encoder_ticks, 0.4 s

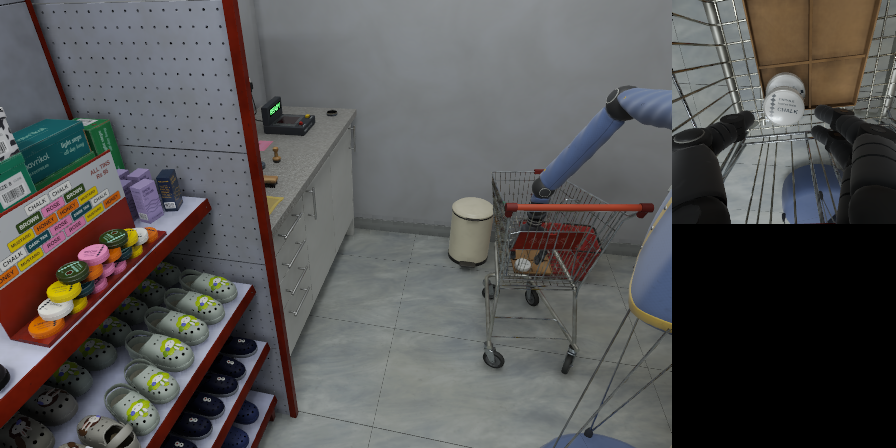R joints 73 60 -138 76 -25 4 -87, 570 -694 526, 3 2 -100, -94 -34 -4, 78, tips 0 -51 176, 15 50 178, -15 50 178. Torso joints 773. Base. Camera 193 1135 1803, 53 -66 -53, -80 -60 -5
2881,2732,477,2918,1767,2092,1054,78,0,-51,176,15,50,178,-15,50,178,773,0,0,2048

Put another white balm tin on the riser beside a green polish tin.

2799,2724,569,2867,1752,2093,1021,78,0,-51,176,15,50,178,-15,50,178,772,0,0,2048
